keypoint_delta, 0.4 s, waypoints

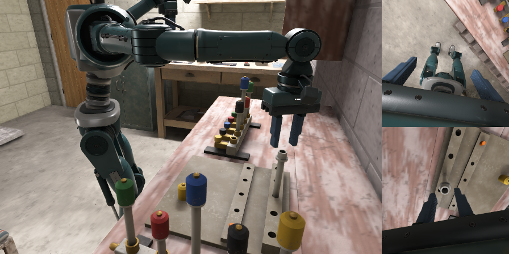R 212 262 516, -1 100 0, -98 -1 -19, 36. L -89 68 1168, 0 100 0, 25 0 -97, 110. Base. Camera 458, 0 40 92, 100 0 0

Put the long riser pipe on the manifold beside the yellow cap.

R500529501502501498502501498 L500500500 B500500500
